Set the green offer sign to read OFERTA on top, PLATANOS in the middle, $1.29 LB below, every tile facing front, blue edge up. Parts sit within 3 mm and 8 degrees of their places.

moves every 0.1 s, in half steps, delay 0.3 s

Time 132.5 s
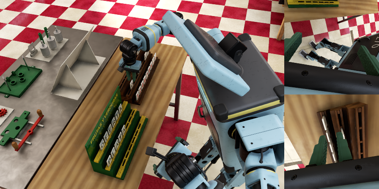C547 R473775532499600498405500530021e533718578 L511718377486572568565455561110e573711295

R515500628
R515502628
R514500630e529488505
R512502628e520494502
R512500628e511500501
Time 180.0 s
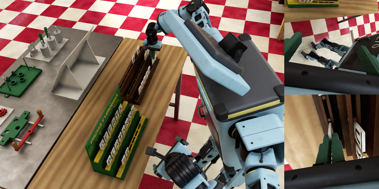C547 R501798603499600499405499530005e564702585 L511718377486572568565455561110e573711295

R473482376e490502500
R472498372
R472504369
R475504369
R473504370
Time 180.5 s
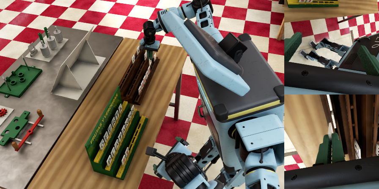C547 R497784580499600500405499530005e569698584 L511718377486572568565455561110e572711295

R473504370
R472504369
R473504370
R473504370499502498500
R473502370
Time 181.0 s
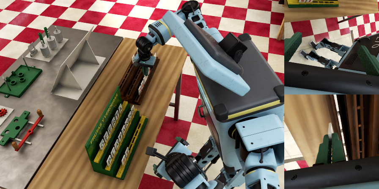C547 R490785545499600499405500530005e556705584 L511718377486572568565455561110e572711295

R472502369e393558452
R475504369e393554439
R473502370
R475504369
R475504369
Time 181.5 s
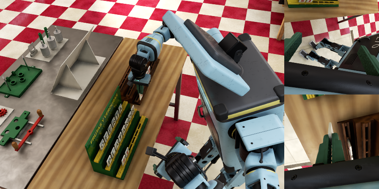C547 R484785511500600499405500531005e530722577 L511718377486572568565455561110e572711295

R475504369
R475502369
R476504371e433520387
R476512373e443516387
R477520381
